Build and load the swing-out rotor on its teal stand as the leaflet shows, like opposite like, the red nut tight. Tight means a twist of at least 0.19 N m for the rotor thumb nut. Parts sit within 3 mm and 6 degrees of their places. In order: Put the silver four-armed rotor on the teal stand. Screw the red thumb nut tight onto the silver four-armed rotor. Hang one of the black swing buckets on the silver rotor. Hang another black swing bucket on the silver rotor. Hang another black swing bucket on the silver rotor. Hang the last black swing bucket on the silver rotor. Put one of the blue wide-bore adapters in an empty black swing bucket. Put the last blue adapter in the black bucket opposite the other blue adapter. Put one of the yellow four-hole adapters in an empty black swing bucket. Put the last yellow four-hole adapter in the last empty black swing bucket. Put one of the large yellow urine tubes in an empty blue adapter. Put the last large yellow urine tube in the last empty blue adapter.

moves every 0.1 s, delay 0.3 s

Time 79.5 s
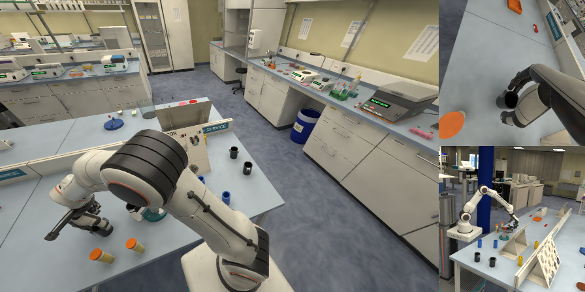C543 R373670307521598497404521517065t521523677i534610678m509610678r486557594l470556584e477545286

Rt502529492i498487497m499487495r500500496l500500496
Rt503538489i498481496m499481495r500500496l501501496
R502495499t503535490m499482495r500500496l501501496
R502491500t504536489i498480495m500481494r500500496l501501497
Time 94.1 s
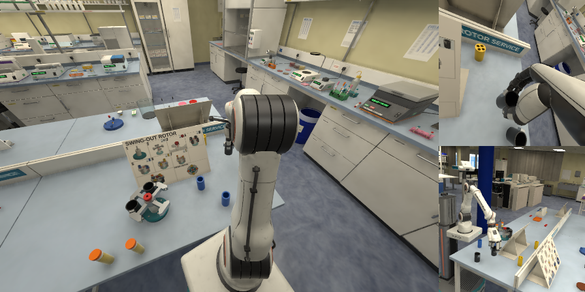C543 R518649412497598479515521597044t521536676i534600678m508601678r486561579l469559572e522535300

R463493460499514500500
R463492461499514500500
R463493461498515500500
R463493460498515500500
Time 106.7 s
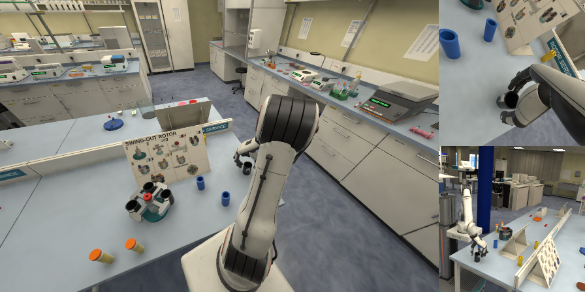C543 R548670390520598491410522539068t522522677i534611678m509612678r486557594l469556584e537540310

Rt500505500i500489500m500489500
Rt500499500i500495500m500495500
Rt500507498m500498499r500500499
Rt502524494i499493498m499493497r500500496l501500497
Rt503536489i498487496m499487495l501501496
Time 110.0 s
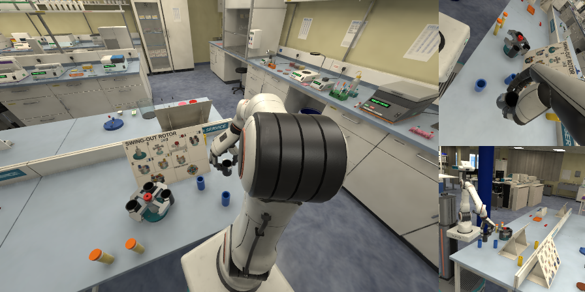C543 R513639365521598505404522482044t522535676i534600678m509601678r485561580l469559573e523531278

R472497478498482501500
R473497479499482501500
R473497480499483502500
R473497479498483502500
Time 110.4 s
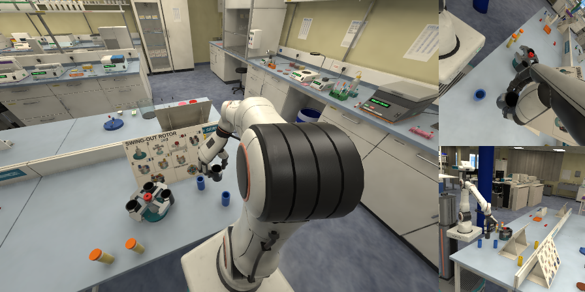C543 R501638356518598510412521457044t522535676i534600678m509601678r485561580l469559573e523531273

R472497479498483501500
R472497479499482501500
R472496479499482501500
R472496478499483501500
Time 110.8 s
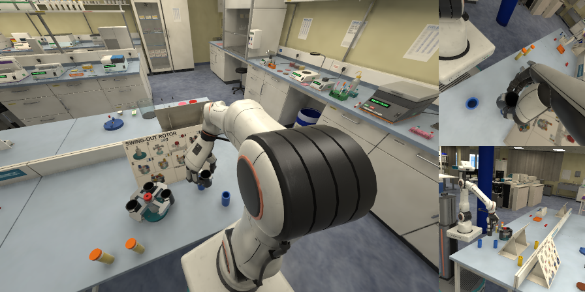C543 R488637347514598514427520435044t522535676i534600678m509601678r485561580l469559573e524531271

R472497479499483501500
R471497478498483501500
R469496478498482501500
R469496477498482501500
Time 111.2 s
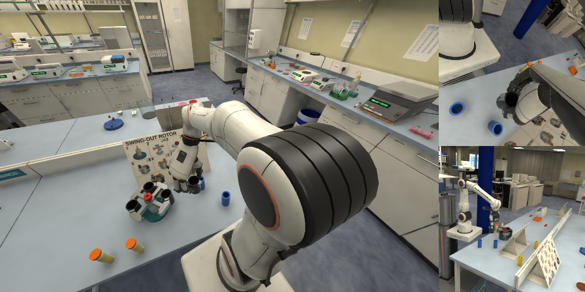C543 R476635338511598517447520418044t522535676i534600678m509601678r485561580l469559573e524531271

R467496476499482502500
R466497474499483502500
R464497473498483501500
R461501471498484501500t500522495r500501499
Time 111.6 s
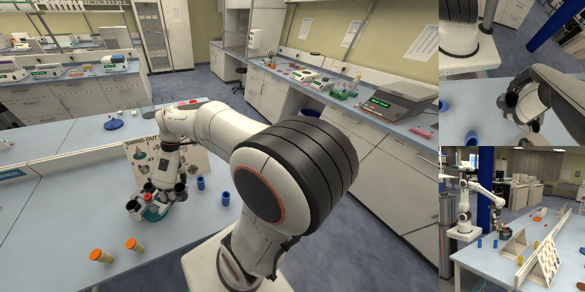C543 R462634329506598518471519406044t522535676i534600678m509601678r485561580l469559573e523531274

R460504471499485501500
R465509475499487501500
R474513481499491501500
R484516488
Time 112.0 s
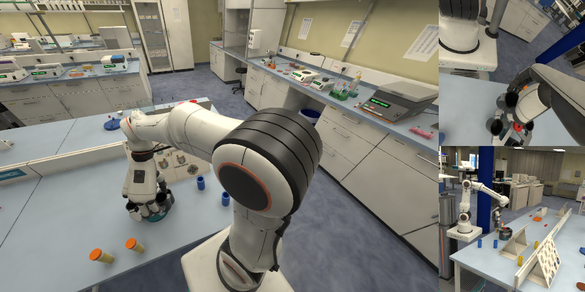C543 R446633317501598518496518402044t522535676i534600678m509601678r485561580l469559573e517531278

R493514494
R499508499499500502500
hold
hold
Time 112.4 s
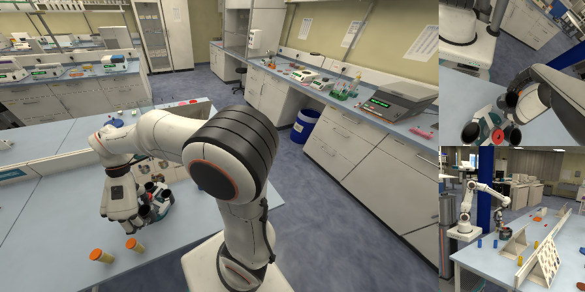C543 R433639308500598518511518402044t521535676i534599678m509601678r486561579l469559573e508532282

R501499500
Rt502521495
hold
hold
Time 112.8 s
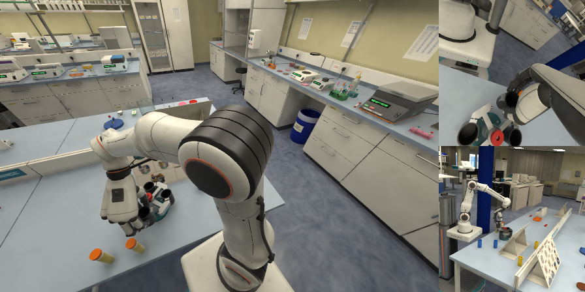C543 R433641308498599517510517402044t521535676i534599678m509601678r486561579l469559573e507533282

hold
hold
R503499501
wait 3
R502503502500502500500
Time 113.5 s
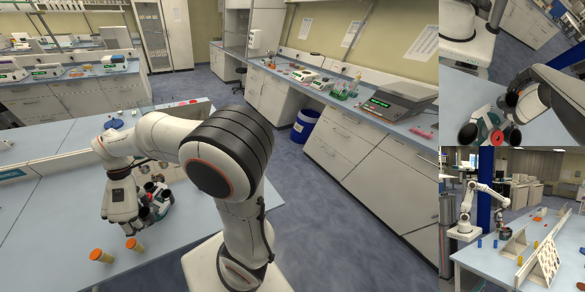C543 R433641308498599517510517402044t521535676i534599678m509601678r486561579l469559573e508533282

R503508503500503501500
R502512504500502501500
R500514504
R498515507
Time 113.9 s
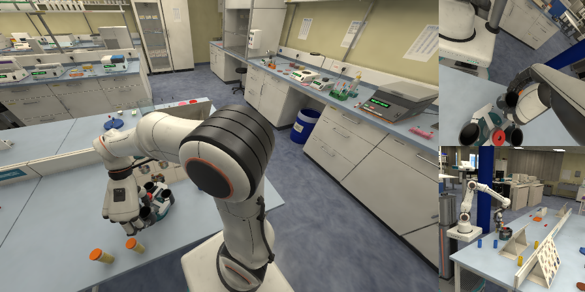C543 R433642309498599517508517402044t521535676i534599678m509601678r486561579l469559573e508533282

R498515508
R498513508
R498513507
R499513505
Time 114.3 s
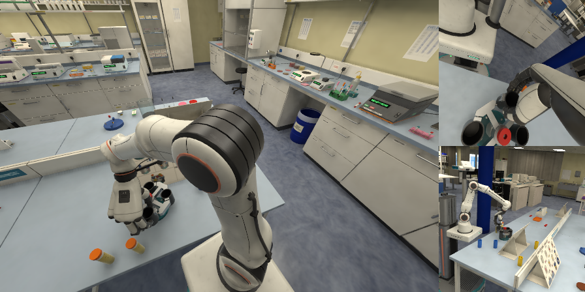C543 R432649311498599517507517402044t521535676i534599678m509601678r486561579l469559573e505533284

R500512503
R501509501
R501507500
R501505500
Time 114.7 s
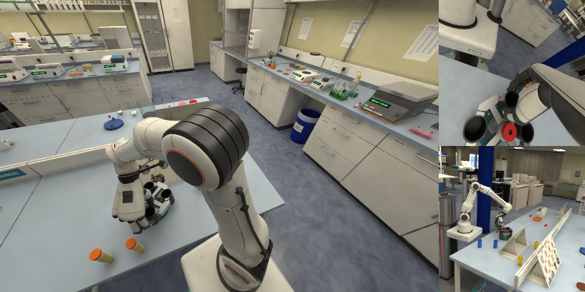C543 R431655314498599517507517402044t521535676i534599678m509601678r486561579l469559573e500535288

R501504500
R502504500
R502503500
R501501500
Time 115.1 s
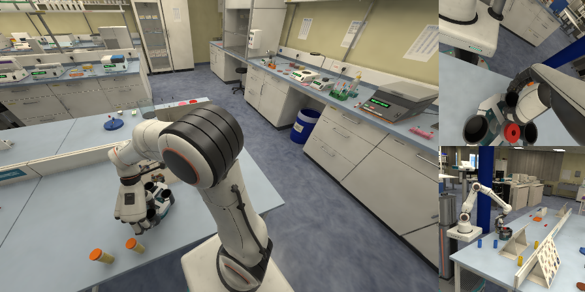C543 R431659314498599517507517402044t521535676i534599678m509601678r486561579l469559573e499536289

hold
hold
Rt502516497i499491498m500491497
R501498500t501505499i500497499m500497499
Rt500499500i500501500m500501500
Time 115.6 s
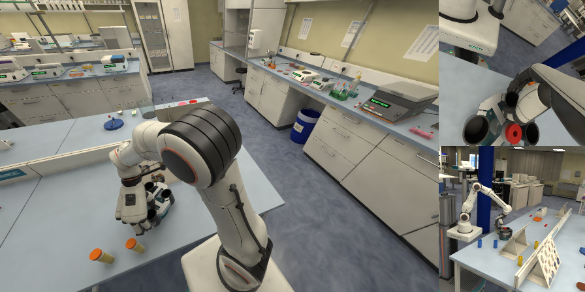C543 R431660314498599517507517402044t521535676i534599678m509601678r486561579l469559573e498536289

R502495500i500501500
R502486500t500498500i500502500m500502500
R503477502500501500500t500497500i500502500m500502500
R508470508499505500500t500496500i500504500m500504500
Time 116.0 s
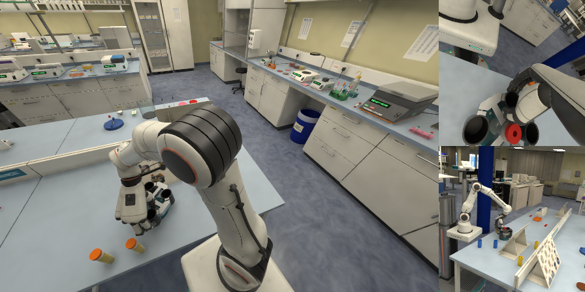C543 R431660314498599517507517402047t521533676i534601678m509602678r486561579l469559573e498536289

R515469516498509500500
R524478525497512500500t500497500m500501500r500498506l501497504
R530489532497516499500r500498505l501496505
R532497533497518499500r500497509l501498507
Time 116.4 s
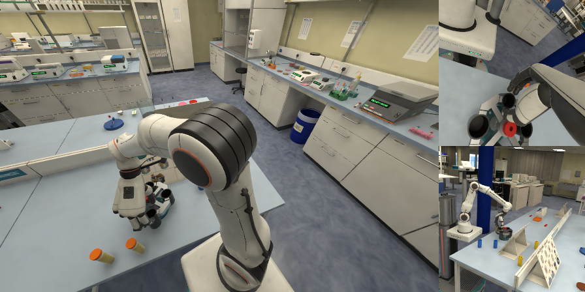C543 R433650316498599516503516401054t521530676i534604678m509606678r486561579l469559573e503534287

R530501532497517499500t500499500r500500506l501499505
R529503530497517500500r500500505
R527504528497517500500r500500503l500500502
R527505528498517500500r500500503l500500503
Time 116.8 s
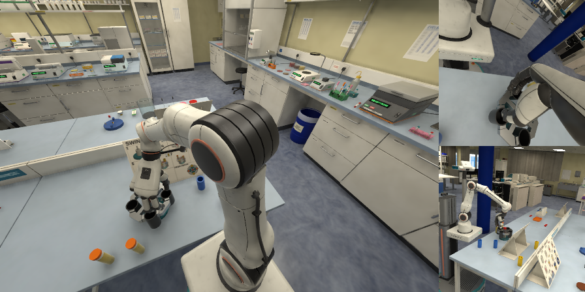C543 R446645329501599511479511403056t521528676i534605678m509606678r486558587l469556579e509533287

R527505529498518500500r500500502
R528505529498518501500r500499502l501500502
R529505529498517501500
R531507531499516501500r500499501
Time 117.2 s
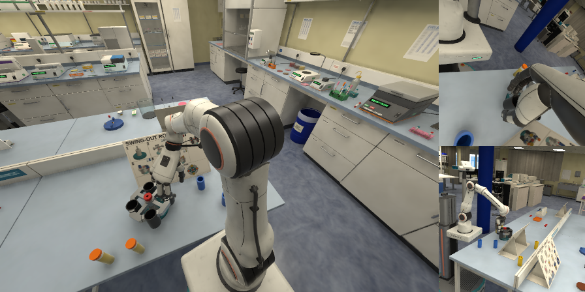C543 R457647341502600505454506411057t521528676i534605678m509606678r486558592l469555583e512533291

R531509533499515501500
R528510529499513501500
R524511524500509500500
R517512517501505500500
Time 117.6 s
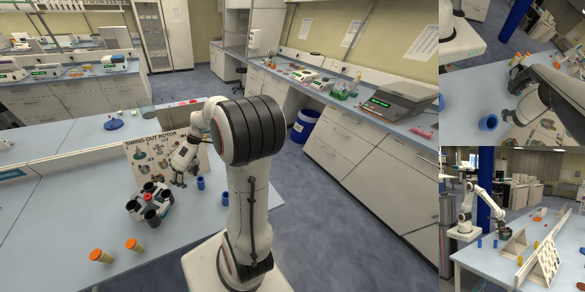C543 R470650355500600501433501426057t521528676i534605678m509606678r486557594l470555584e515534296

R509511509
R504506503501500499500
hold
hold
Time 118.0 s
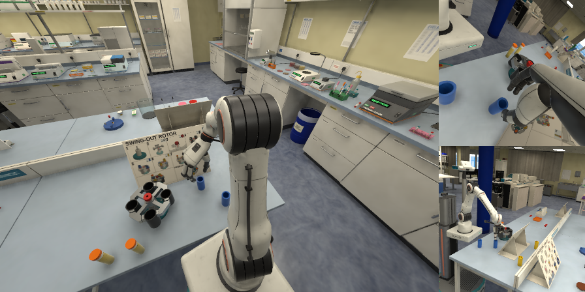C543 R479655364498600499424498435057t521528676i534605678m509606678r486557594l470555584e517536304

hold
hold
hold
hold
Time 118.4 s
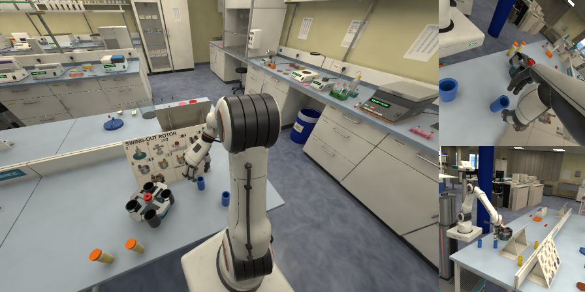C543 R479656365499600500424499435057t521528676i534605678m509606678r486557594l470555584e517537305

R500500499
hold
R500499499
R500499499
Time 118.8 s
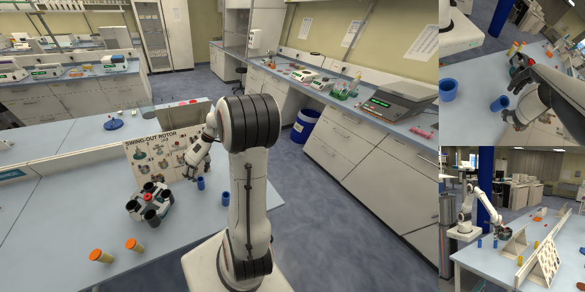C543 R479656364499600500424500435057t521528676i534605678m509606678r486557594l470555584e517537305

hold
hold
hold
hold
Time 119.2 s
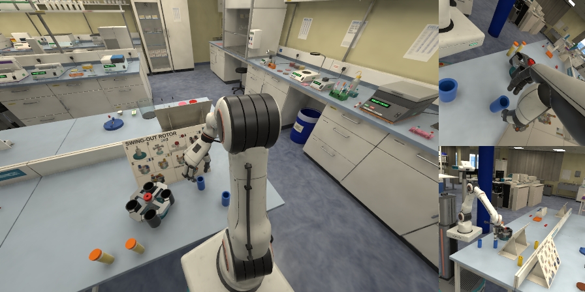C543 R479656364499600500424500435057t521528676i534605678m509606678r486557594l470555584e517537305

hold
hold
hold
hold
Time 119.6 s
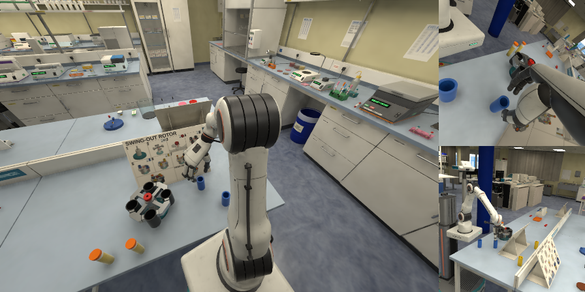C543 R479656364499600500424500435057t521528676i534605678m509606678r486557594l470555584e517537305

hold
hold
hold
hold
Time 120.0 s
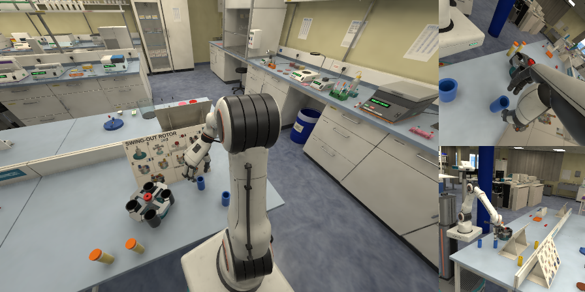C543 R479656364499600500424500435057t521528676i534605678m509606678r486557594l470555584e517537305

R502505498
R503511496500501500500
R502515496
R501515497
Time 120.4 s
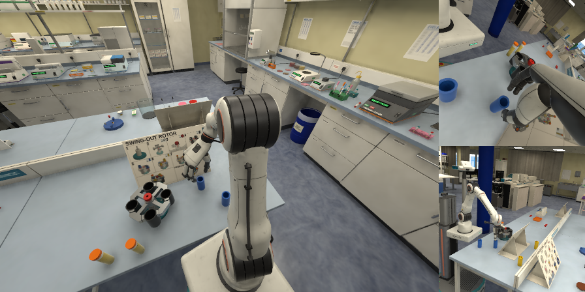C543 R479656364499600500424500435057t521528676i534605678m509606678r486557594l470555584e517537305

R501512499501500500500
R501509499
hold
R500501499
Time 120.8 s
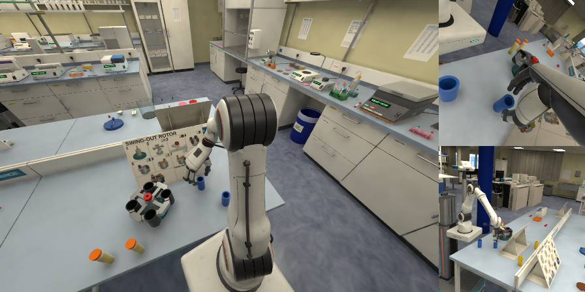C543 R480663363500600500424500435057t521528676i534605678m509606678r486557594l470555584e517538307

hold
hold
hold
hold
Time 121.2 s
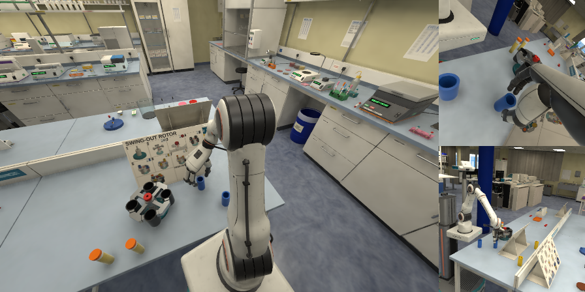C543 R480665363500600500424500435057t521528676i534605678m509606678r486557594l470555584e517538308

hold
hold
Rt500504500i500495500m500495500
Rt500510500i500490500m500489500
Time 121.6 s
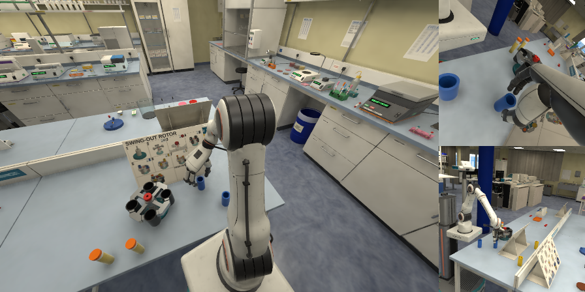C543 R480665363500600500424500435057t521528676i534605678m509606678r486557594l470555584e517538308

Rt500511500i500489500m500488500
Rt501503500i499499500m500499500
Rt501513497i499494498m500494497r500500497l500500498
Rt503527493i498488497m500488495r500500496l501500496
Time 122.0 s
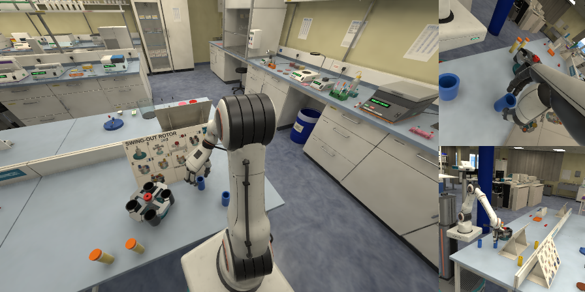C543 R480665363500600500424500435043t521534676i534598678m509598678r486557594l470555584e517538308

Rt503537488i498481495m500481493r500500496
Rt503535488r500500496l501501496
R501497499t502530490i498484496m499484495r500500496l501501496
R501494500t502523493i498488497m499488496r500501496
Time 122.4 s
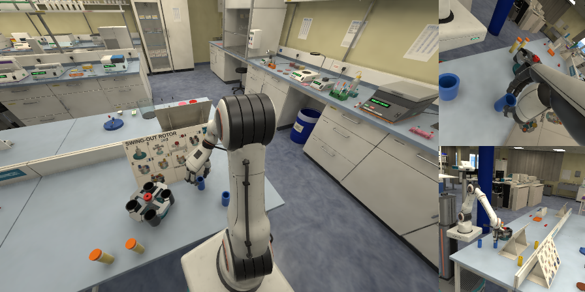C543 R480665363500600500424500435034t522540676i533595677m509596677r486557590l470555581e517538308

R500489500t501519495i498489498m499489497r500501496l500501497
R500483499t501517496i499490498m500490497r500501496l500501497
R501478499t501515496i499491498m500491497r500501496l500501497
R501473500r499501497l500501497
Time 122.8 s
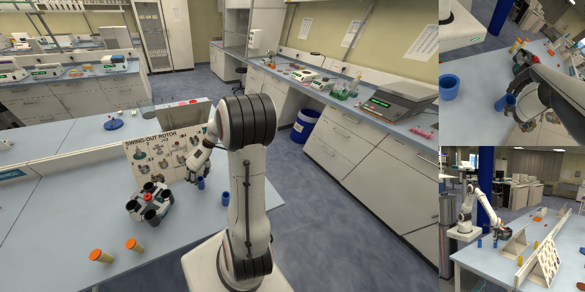C543 R480663363500600500424500435034t522540676i534595678m508595677r486557586l470557577e517538307

R500472500r499501498
R500475500t501518495r499502498l500501499
R501483499i499491497l500501499
R501492500r500502499
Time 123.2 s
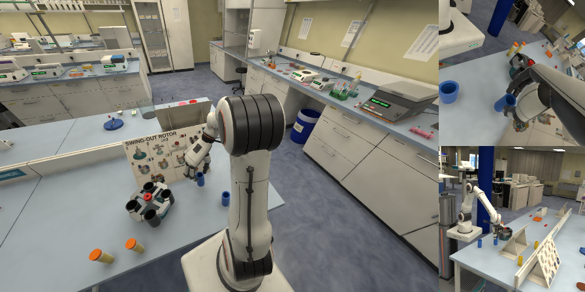C543 R480653363499600501424500435035t522539676i534594678m509595678r486558581l469558573e518536302

hold
Rt501520495i498490498m500490497
R500499499t501521495
Rt501521494
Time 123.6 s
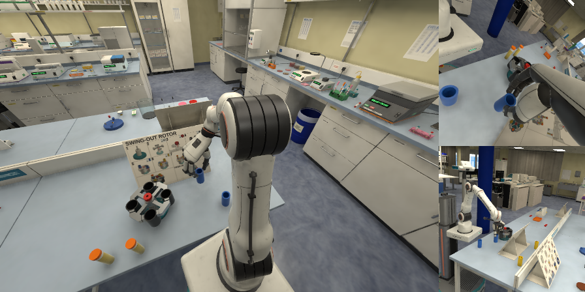C543 R480647363500600501424500435034t522539676i534594677m509595678r486560580l469559572e518535299

hold
R500498499t501518495m500490497
R496492496500499500500
R490484493500497500500t501516496i499491498m500491497
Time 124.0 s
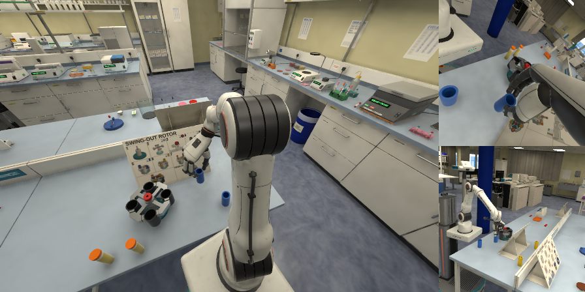C543 R480647363500600500424500435034t522539676i533595678m509595678r486561580l469559572e518535299

R482479488500495500500
R475479483500492500500t501516496m500492497
R469479478500490500500t501515496
R466479476500489500500
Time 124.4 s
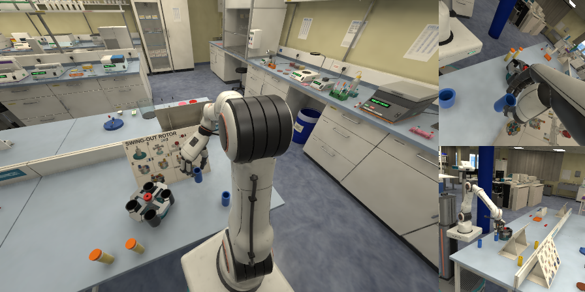C543 R477642361500600501426500433035t522539676i534595678m509595678r486561580l469559572e518534297

R464480475499487501500
R463482475499487501500
R463486476499489501500t501516496
R465490476499490501500
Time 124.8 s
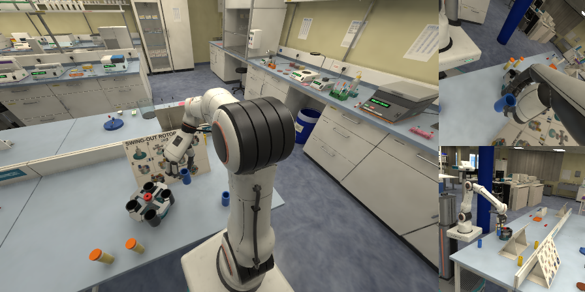C543 R463633352500600501437501422035t521539676i534594678m509595678r486561580l469559572e516533292

R471499479499492501500
R478507484499495502500
R487511491499497502500
R495511496
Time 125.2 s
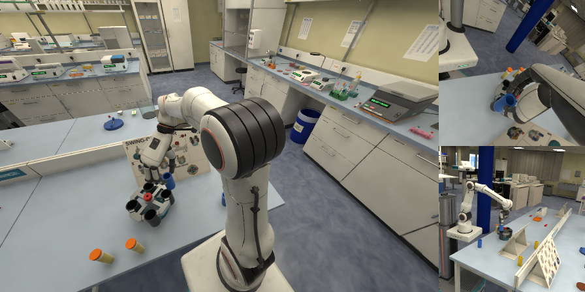C543 R447628342500600501452501413035t521539676i534594678m509595678r486561580l469559572e512533290

R500507499
hold
hold
hold
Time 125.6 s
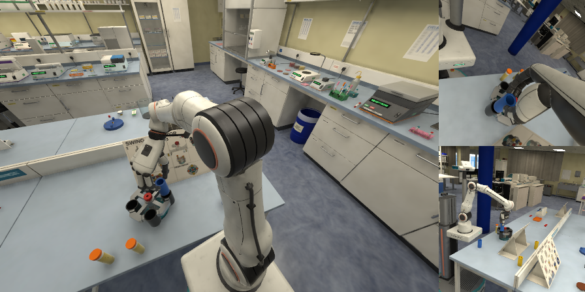C543 R441633338499600500455500411035t521539676i534594678m509595678r486561580l469559572e509534292

hold
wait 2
R502499501
hold
hold
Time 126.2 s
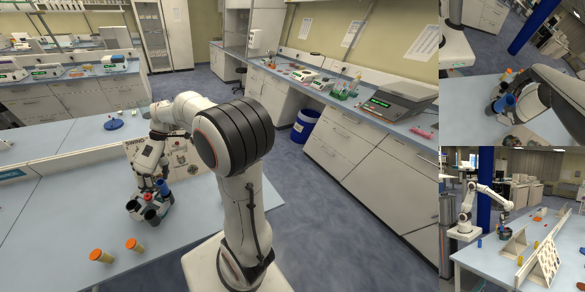C543 R441633338499600500455499411035t521539676i534594678m509595678r486561580l469559572e509534292

hold
R501502500499500499500
R502505500498500498500
R502507500
R501506499
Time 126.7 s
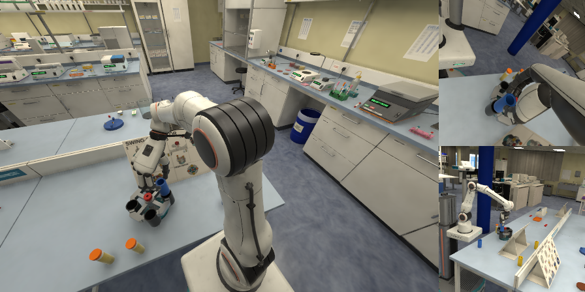C543 R442633338499600500455499411035t521539676i534594678m509595678r486561580l469559572e509534292

R501506499
R501508499
R501512500
R501516500
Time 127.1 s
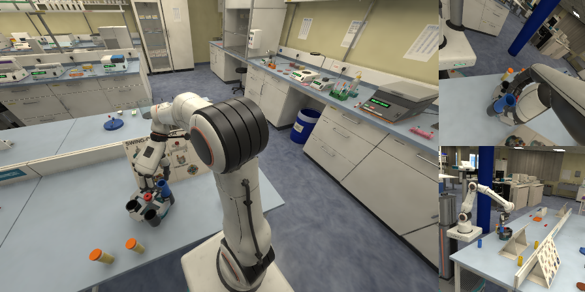C543 R442636338501600498455499411035t521539676i534594678m509595678r486561580l469559572e508535294

R501521500
R501523499
R501520498
R501517499
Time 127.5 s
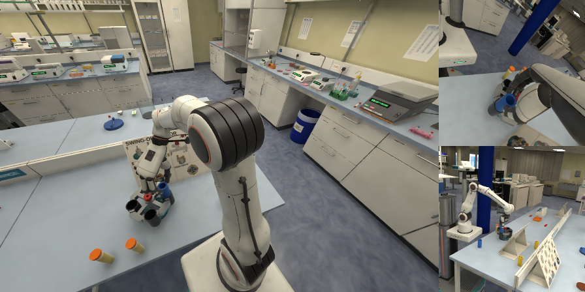C543 R442641338501600498455499411035t521539676i534594678m509595678r486561580l469559572e507535296

R501511499
R501507499
R501504499
R501503499
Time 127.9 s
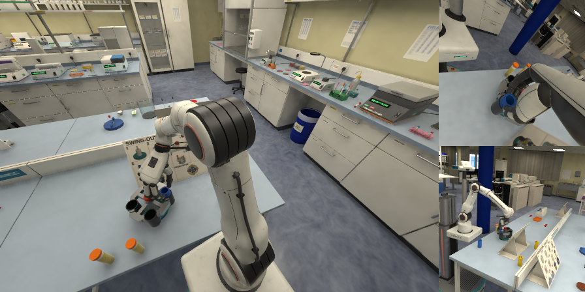C543 R442651338501600498455499411035t521539676i534594678m509595678r486561580l469559572e504537299

hold
Rt502516496
R501499500
hold
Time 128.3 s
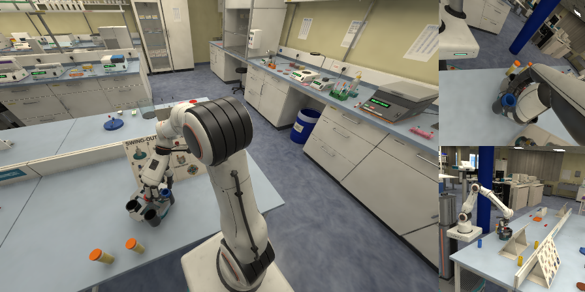C543 R442654338501600498455499411035t521539676i534594678m509595678r486561580l469559572e504537300

hold
Rt501508498i499496499m500496499
R501498500t499500500i500499500m500499500
Rt500499500i500501500m500501500
R501496500t500499500i500502500m500502500
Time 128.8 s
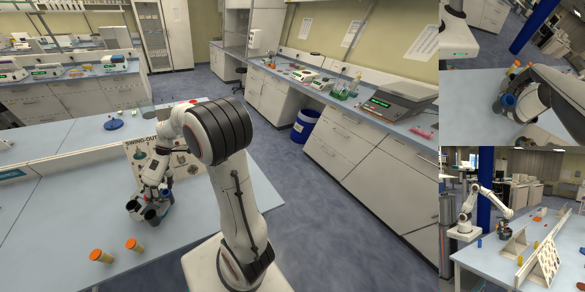C543 R442654338500600498455499411035t522539676i534594678m509595678r486561580l469559572e504537300

R501487499t500499500i500503500m500503500
R504477499500502500500t500498500i500503500m500503500
R517475500500505500500t500493500i500508500m500507500r500500504l501498504
R532478501500508500500r500499506l500498505
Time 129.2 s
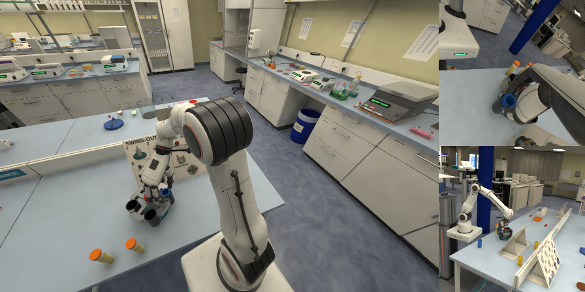C543 R442653338500600498455499411039t522536676i534596678m509597678r486561580l469559572e504537300

R544487501500512500500r500495507l501497508
R551496501500515500500t500498500i500501500r500498508l500499505
R553502502500517499500r500501505l500500504
R552506502500517499500r500501505l501500502
